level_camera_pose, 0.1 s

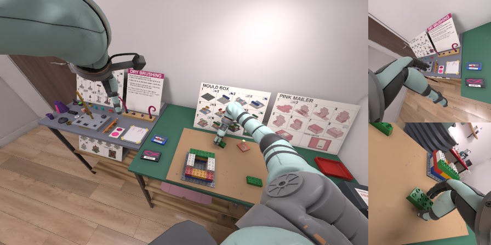R 241 566 471, 0 100 0, -66 0 -76, 44, tips 12 11 104, 18 67 105, 4 67 105. L -187 202 301, 0 100 0, 52 0 -86, 81, tips 13 10 103, 18 -89 104, 3 -90 105. Base. Camera 598, 4 67 74, 100 -5 0
R560642368500600500434500424044t500500500i500500500m500500500 L453550325500600500552500414081t500500500i500500500m500500500 B500500500

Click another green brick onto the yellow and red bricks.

R560642368500600500434500425034t500505500i500495500m500495500
